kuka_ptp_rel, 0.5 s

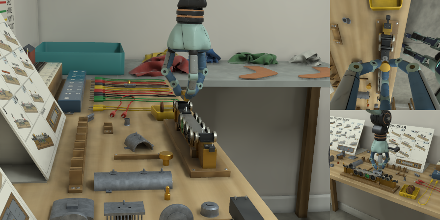R joints -3 14 117 0 41 -165, 404 23 103, 1 1 -100, -98 21 0, 19, tips 0 -18 146, 16 9 146, -15 9 146. Torso joints 272. Base. Camera 340 1053 304, 10 -97 -23, -99 -11 3

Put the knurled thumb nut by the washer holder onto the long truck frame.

PTP_REL {A1 -0.11, A2 0.64, A3 0.04, A4 -0.39, A5 -0.35, A6 0.21}
GRIP(4.7)
SET_middle({middle_x -1.2, middle_y -1.5, middle_z 0.3})
